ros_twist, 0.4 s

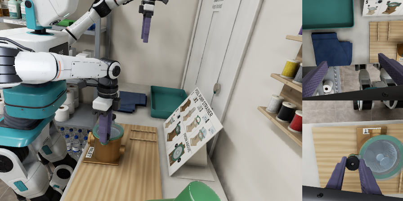R 394 -252 165, 0 0 -100, 20 98 0, 30. L 500 240 473, 0 0 -100, 9 -100 0, 128. Base. Camera 489 -868 602, 8 91 -40, 99 -3 14

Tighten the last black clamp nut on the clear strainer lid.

right_twist: {linear: {x: 0.000, y: -0.001, z: -0.001}, angular: {x: 0.01, y: 0.01, z: -1.86}}
right_gripper: {position: 0.020}
left_twist: {linear: {x: 0.000, y: 0.000, z: 0.000}, angular: {x: 0.00, y: 0.00, z: 0.00}}
left_gripper: {position: 0.128}
cmd_vel: {linear: {x: 0.000, y: 0.000}, angular: {z: 0.000}}
